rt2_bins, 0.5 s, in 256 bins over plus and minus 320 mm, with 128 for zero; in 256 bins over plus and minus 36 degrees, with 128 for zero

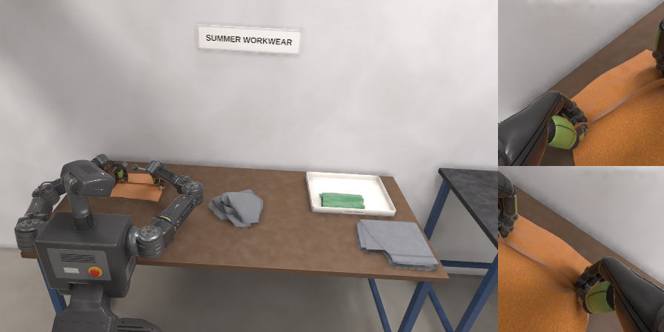R 656 -86 17, 8 8 -99, 99 -6 8, 0, tips 18 49 120, 22 61 126, 4 53 123, -12 53 121, -27 55 109. L 681 103 16, 6 -10 -99, -99 10 -7, 0, tips 16 -45 122, 20 -60 125, 4 -58 124, -12 -54 122, -28 -56 110. Base. Camera -956 -563 1154, 85 0 -52, 3 -100 5

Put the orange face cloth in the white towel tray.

0 128 128 134 128 128 128 255 128 128 128 128 127 128 128 128 128 128 128 128 128 128 128 128 128 133 128 127 128 255 128 128 128 128 128 128 128 128 128 128 128 128 128 128 128 128 128 128
